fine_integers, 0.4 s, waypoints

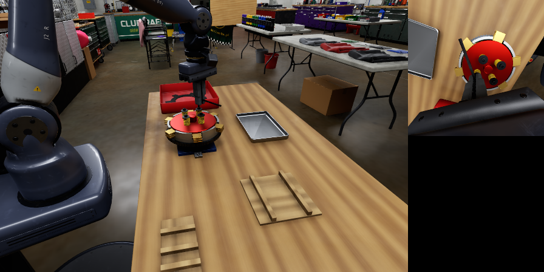R 489 47 961, 1 0 -100, -95 -30 -1, 4. Base. Camera 199 -563 1228, 38 77 -51, 89 -46 -4
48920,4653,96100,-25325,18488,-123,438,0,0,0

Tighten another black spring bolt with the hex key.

48528,4664,95953,-20261,23916,-25,16,-23,-7,1
